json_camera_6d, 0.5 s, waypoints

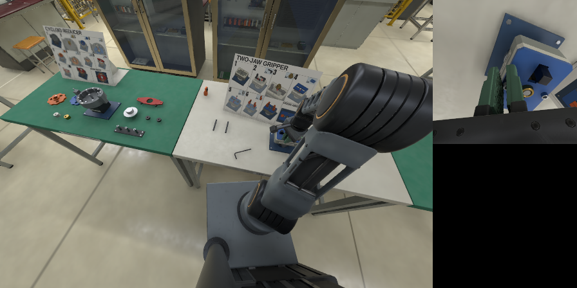R 330 -24 669, 0 51 86, -32 -82 48, 8. Base. Camera 661, 0 -51 -86
{"arm": {"position": [0.330, -0.024, 0.669], "rotation": [-0.947, 0.278, -0.159, -0.320, -0.817, 0.480], "gripper": 0.008}, "base": [0.000, 0.000, 0.000]}

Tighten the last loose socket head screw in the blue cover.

{"arm": {"position": [0.331, -0.033, 0.674], "rotation": [-0.909, -0.358, 0.214, 0.417, -0.789, 0.451], "gripper": 0.000}, "base": [0.000, 0.000, 0.000]}
